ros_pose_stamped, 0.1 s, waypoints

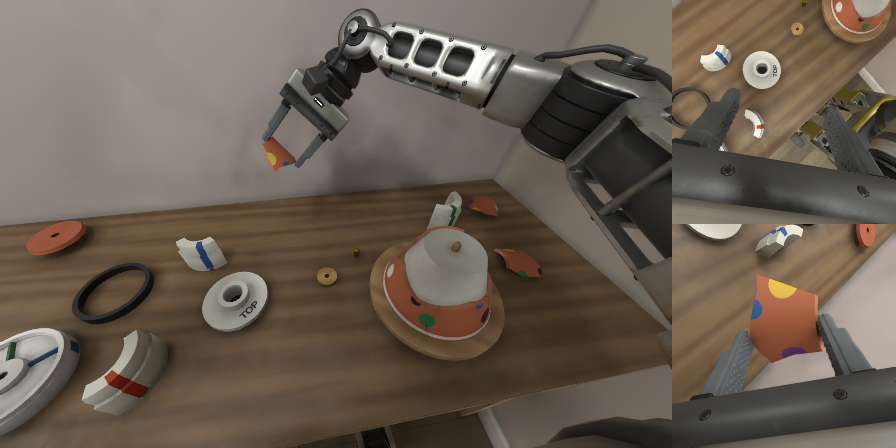R 547 8 231, 2 67 -74, 28 71 64, 63. L 255 221 406, 31 -44 -85, -82 -57 0, 79. Base. Head -10 44. Camera 121 -14 432, 71 -13 -69, -17 -98 0
right_pose: {position: {x: 0.5473, y: 0.0083, z: 0.2307}, orientation: {x: -0.137, y: -0.924, z: -0.355, w: 0.044}}
right_gripper: {position: 0.0631}
left_pose: {position: {x: 0.2553, y: 0.2211, z: 0.4059}, orientation: {x: 0.852, y: -0.443, z: 0.246, w: 0.128}}
left_gripper: {position: 0.0793}
base: {forward: 0.0000, left: 0.0000, turn_left: 0.000}
head: {pan: -0.175, tilt: 0.768}

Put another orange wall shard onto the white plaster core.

right_pose: {position: {x: 0.5475, y: 0.0086, z: 0.2306}, orientation: {x: -0.138, y: -0.923, z: -0.355, w: 0.045}}
right_gripper: {position: 0.0594}
left_pose: {position: {x: 0.2562, y: 0.2202, z: 0.4054}, orientation: {x: 0.852, y: -0.443, z: 0.246, w: 0.128}}
base: {forward: -0.0005, left: 0.0000, turn_left: -0.001}
head: {pan: -0.175, tilt: 0.753}
